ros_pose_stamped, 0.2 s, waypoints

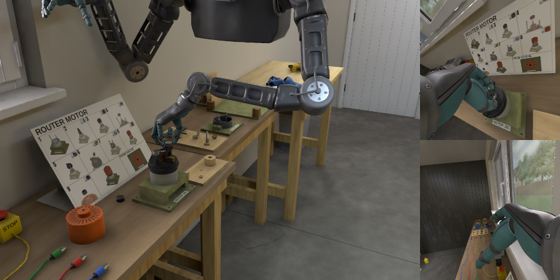R 475 -318 1425, 56 55 -62, 83 -40 39, 96, tips 15 -12 123, 21 106 124, 4 106 125, -13 107 122. L 346 -86 1026, -1 -1 -100, -62 79 0, 26, tips 15 -27 124, 23 -67 125, 6 -67 125, -10 -40 66. Base. Camera 1327 596 1548, -81 -43 -40, -47 88 -1
right_pose: {position: {x: 0.4750, y: -0.3177, z: 1.4252}, orientation: {x: -0.715, y: -0.545, z: -0.434, w: 0.055}}
right_gripper: {position: 0.0960}
right_thumb: {thumb_x: 0.0150, thumb_y: -0.0120, thumb_z: 0.1231}
right_index: {index_x: 0.0211, index_y: 0.1057, index_z: 0.1242}
right_middle: {middle_x: 0.0040, middle_y: 0.1063, middle_z: 0.1253}
right_ring: {ring_x: -0.0125, ring_y: 0.1067, ring_z: 0.1216}
left_pose: {position: {x: 0.3463, y: -0.0861, z: 1.0261}, orientation: {x: 0.326, y: -0.945, z: 0.002, w: 0.005}}
left_gripper: {position: 0.0257}
left_thumb: {thumb_x: 0.0149, thumb_y: -0.0266, thumb_z: 0.1239}
left_index: {index_x: 0.0234, index_y: -0.0675, index_z: 0.1251}
left_middle: {middle_x: 0.0058, middle_y: -0.0670, middle_z: 0.1252}
left_ring: {ring_x: -0.0099, ring_y: -0.0404, ring_z: 0.0662}
base: {forward: 0.0000, left: 0.0000, turn_left: 0.000}

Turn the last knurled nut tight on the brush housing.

right_pose: {position: {x: 0.4750, y: -0.3179, z: 1.4254}, orientation: {x: -0.717, y: -0.545, z: -0.432, w: 0.055}}
right_thumb: {thumb_x: 0.0149, thumb_y: -0.0120, thumb_z: 0.1231}
left_pose: {position: {x: 0.3470, y: -0.0869, z: 1.0261}, orientation: {x: 0.714, y: -0.701, z: 0.005, w: 0.004}}
left_gripper: {position: 0.0251}
left_thumb: {thumb_x: 0.0150, thumb_y: -0.0263, thumb_z: 0.1239}
left_index: {index_x: 0.0234, index_y: -0.0667, index_z: 0.1251}
left_middle: {middle_x: 0.0059, middle_y: -0.0666, middle_z: 0.1251}
left_ring: {ring_x: -0.0099, ring_y: -0.0404, ring_z: 0.0655}
base: {forward: 0.0003, left: 0.0000, turn_left: 0.000}
